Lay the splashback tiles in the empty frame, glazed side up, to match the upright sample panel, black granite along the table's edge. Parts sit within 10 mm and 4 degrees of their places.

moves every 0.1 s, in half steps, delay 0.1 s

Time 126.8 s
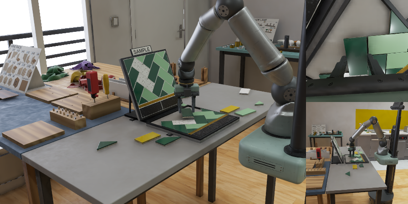C518 R537638620500600500600500505050e571517565

R500514498
R500516498
R500516500
R505510497
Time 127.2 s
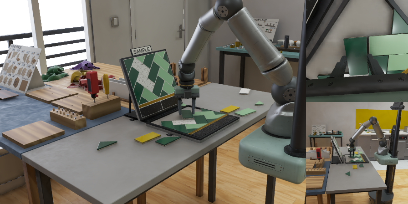C518 R537640620500600500600500505050e571518566

R507504495
hold
hold
hold
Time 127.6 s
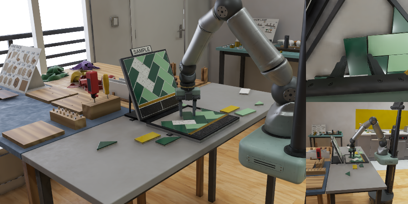C518 R538642620499600500600501505050e570518566

hold
R500500498500500500515
hold
hold
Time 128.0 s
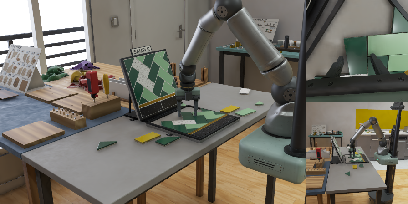C518 R538642619499600500600501505065e570518566

hold
R500492500
R502476500
R512470504500504500500
R527478508500512500500
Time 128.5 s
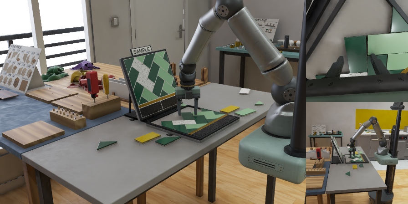C518 R538639619500600500600500505065e572517565

R553488514500520498500
R580494520500530500500
R601498525500540500500
R617500529500546500500
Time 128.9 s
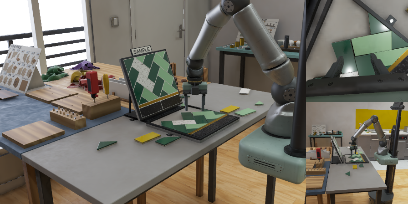C518 R549636622500600500600500490065e578513565

R623500530500548500500
R627500531500548500500e527490520
R625502533500548498500e521494523
R625504531500548498500e522498532
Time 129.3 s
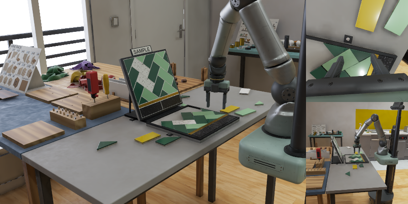C518 R576636629499600500590501456065e586509570

R619508530500546498500
R605518528500542500500
R582522522500532500500
R556518514500522498500
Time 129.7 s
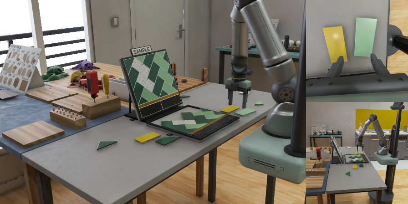C518 R602638635499600500569501427065e590510579

R531518507500512498500
R514524504
R504524501
R500518500500500500500
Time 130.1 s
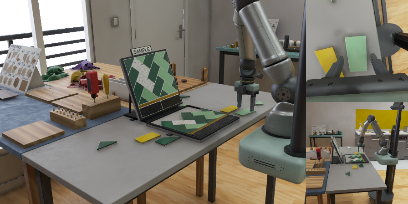C518 R610642637500600500560500420065e590513586

R498512500
hold
hold
hold
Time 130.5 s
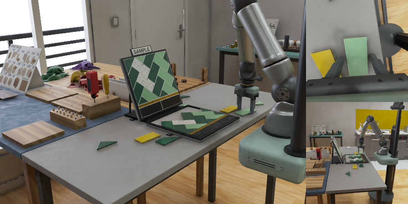C518 R610646638500600500560500420065e589514588

R500500500500500500460
R500500500500500500460
R500500500500500500460
R500500500500500500490
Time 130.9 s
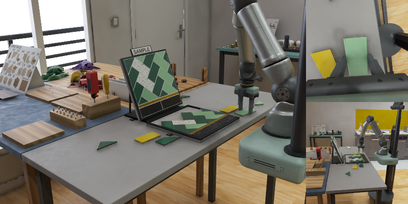C518 R610646637500600500560500420050e589514588

R500484500500500500490
R500458500500500500490
R490448501500502500500
R474458500500508500500
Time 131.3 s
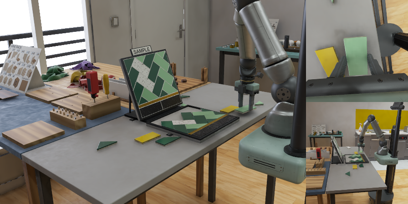C518 R610640638500600500560501420050e591512585

R449476501500512500500
R425492503500518500500
R406500504500524500500
R392500504500528500500
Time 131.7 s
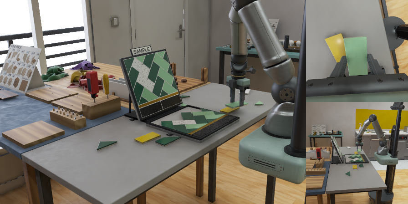C518 R597636638500600500550500414050e587511577

R384498503500530500500e432530470
R382500503500530500500e432534470
R382500503500528500500e437536473
R384500505500528502500e443538475
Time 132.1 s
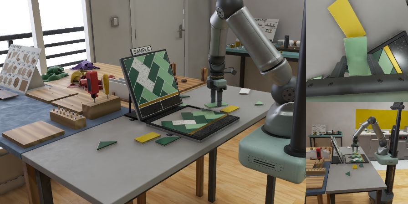C518 R571636639501600500530500405050e573517571

R390502504500528502500
R402504504502524500500
R423508503502520500500
R447512502500514502500
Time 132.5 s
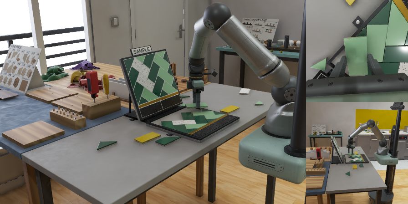C518 R548636639501600500511500401050e561526566

R471510502500508502500
R490504501
R498500500
hold
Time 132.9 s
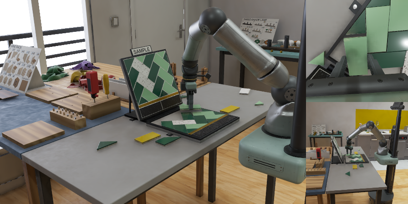C518 R543638640500600500505500400050e557530565

hold
R502508500
R502516502
R500516502
R500514500
